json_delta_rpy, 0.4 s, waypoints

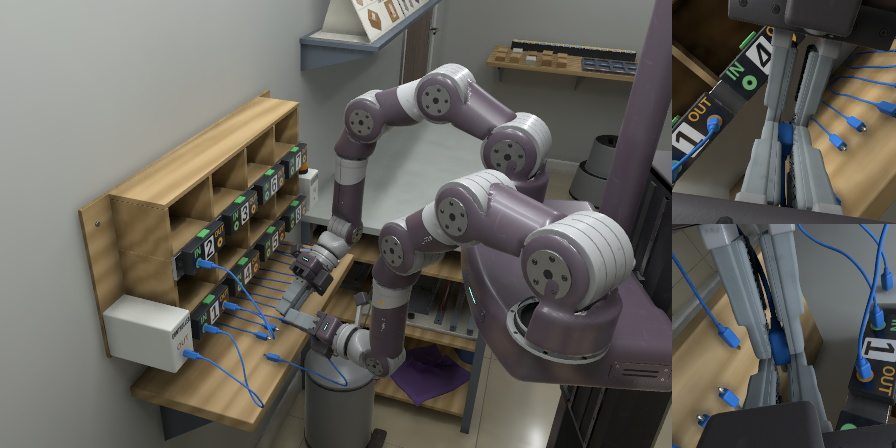R 479 -193 116, 52 64 -57, 37 44 82, 12. L 457 -169 114, 84 -54 -8, -37 -45 -81, 12. Base. Camera 325 837 902, 4 -87 -48, -100 -7 3

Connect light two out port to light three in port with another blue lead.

{"right": {"position": {"x": 0.0, "y": 0.0, "z": -0.1}, "rotation": {"roll": 0.1, "pitch": 0.0, "yaw": 0.0}, "grip": 0.30}, "left": {"position": {"x": -0.1, "y": 0.0, "z": 0.2}, "rotation": {"roll": 0.0, "pitch": -0.1, "yaw": 0.1}, "grip": 0.00}, "base": {"forward": -0.1, "left": 0.0, "turn_left": 0.0}}
